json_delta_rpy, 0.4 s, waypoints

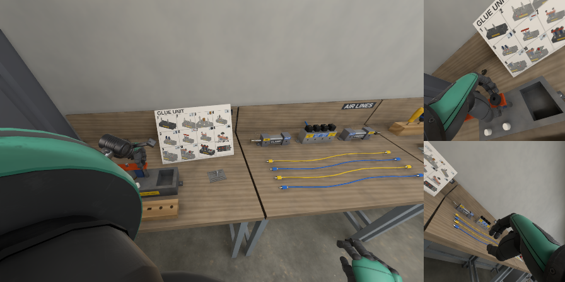R 365 -168 184, 70 11 -71, 65 31 69, 19, tips 15 30 124, 24 64 125, 6 64 125, -10 40 66, -22 39 59. L 277 560 163, -1 0 -100, -68 -74 0, 32, tips 15 -23 124, 23 -70 125, 6 -71 125, -10 -40 62, -21 -39 55. Base. Head 34 40. Camera 73 48 668, 63 44 -64, 56 -83 0

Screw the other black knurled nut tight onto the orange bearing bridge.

{"right": {"position": {"x": 0.4, "y": -0.1, "z": 0.0}, "grip": 0.21, "ring": {"ring_x": -0.1, "ring_y": 0.0, "ring_z": -0.3}, "little": {"little_x": 0.1, "little_y": -0.5, "little_z": 0.0}}, "left": {"position": {"x": 1.3, "y": 0.5, "z": 1.1}, "rotation": {"roll": 0.2, "pitch": -0.4, "yaw": 22.4}, "grip": 0.27, "thumb": {"thumb_x": 0.1, "thumb_y": -5.2, "thumb_z": -0.3}, "index": {"index_x": 0.6, "index_y": 4.2, "index_z": -0.1}, "middle": {"middle_x": 0.0, "middle_y": 3.7, "middle_z": 0.1}, "ring": {"ring_x": -0.1, "ring_y": 0.3, "ring_z": 4.5}, "little": {"little_x": -0.1, "little_y": -0.3, "little_z": 4.5}}, "base": {"forward": -0.2, "left": 0.1, "turn_left": 0.0}, "head": {"pan": -0.9, "tilt": 0.1}}
